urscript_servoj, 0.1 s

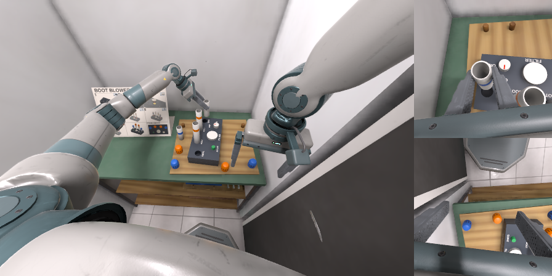R joints 158 -3 -146 140 154 -22 58, 353 -74 328, 0 0 -100, 0 100 0, 128. L joints 62 38 -54 77 -92 71 -41, 760 194 197, 23 -58 -78, -93 -37 0, 32. Torso joints 788. Camera 129 22 707, 61 16 -78, 26 -97 0
servoj([2.7583, -0.0557, -2.5477, 2.4429, 2.6821, -0.3836, 1.0048]) # right
rq_move(0) # right
servoj([1.0777, 0.6557, -0.9383, 1.3427, -1.6074, 1.2396, -0.7077]) # left
rq_move(191) # left
set_torso([0.788])

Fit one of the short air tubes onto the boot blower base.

servoj([2.7576, -0.0549, -2.5501, 2.4430, 2.6806, -0.3831, 1.0037]) # right
servoj([1.0394, 0.6578, -0.9427, 1.3020, -1.5955, 1.2256, -0.7955]) # left
rq_move(206) # left
